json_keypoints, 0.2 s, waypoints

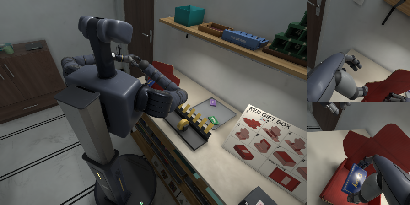R 527 38 139, 0 0 -100, 100 -5 0, 79, tips 15 1 125, 24 94 125, 7 94 125, -10 43 56, -22 42 51. L 629 185 222, 8 -89 -44, -100 -8 0, 49, tips 15 -14 124, 24 -79 125, 6 -79 125, -10 -40 66, -22 -39 59. Base. Camera -355 -392 807, 68 30 -67, 42 -91 2
{"right": {"points": [527.6, 38.0, 259.3, 477.9, 41.1, 139.5, 576.4, 35.8, 139.1], "thumb": [14.9, 0.6, 124.8], "index": [23.8, 94.0, 125.4], "middle": [6.7, 94.4, 124.9], "ring": [-9.9, 42.6, 56.0], "little": [-21.9, 41.7, 50.6]}, "left": {"points": [620.1, 292.1, 275.2, 594.6, 181.8, 222.4, 663.7, 187.6, 222.5], "thumb": [15.1, -14.5, 124.1], "index": [23.9, -78.8, 125.2], "middle": [6.1, -78.9, 124.7], "ring": [-9.9, -40.3, 66.0], "little": [-21.5, -39.4, 59.2]}, "base": [0.0, 0.0, 0.000]}

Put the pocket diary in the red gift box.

{"right": {"points": [530.0, 37.3, 228.9, 487.8, 40.0, 109.1, 571.2, 35.5, 108.8], "thumb": [17.4, 39.6, 120.8], "index": [22.5, 72.5, 125.4], "middle": [5.5, 73.9, 122.8], "ring": [-10.0, 42.8, 55.8], "little": [-21.5, 41.7, 50.6]}, "left": {"points": [620.0, 291.9, 275.3, 594.6, 181.6, 222.4, 663.6, 187.4, 222.6], "thumb": [15.2, -14.2, 124.2], "index": [23.8, -79.0, 125.2], "ring": [-9.9, -40.4, 66.2], "little": [-21.2, -39.2, 59.1]}}
